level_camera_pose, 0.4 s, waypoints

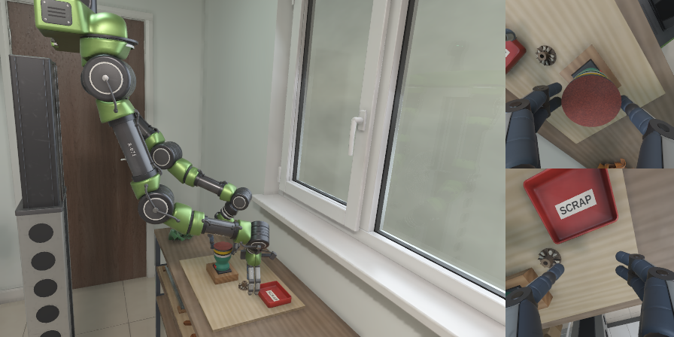R 35 672 1076, 0 100 0, 17 0 -99, 75, tips 0 -46 145, 12 45 147, -12 46 147. L -84 619 1242, 1 100 0, -95 1 33, 81, tips 0 49 145, 12 -48 147, -12 -48 147. Base. Camera 1526, 1 22 98, 100 -6 0
R509668519500600500517500401075t500500500i500500500m500500500 L479655560501600500405501533081t500500500i500500500m500500500 B500500500

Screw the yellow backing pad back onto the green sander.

R509668519500600500517500401076t500499500 L479654561500600500427500432081m500499500
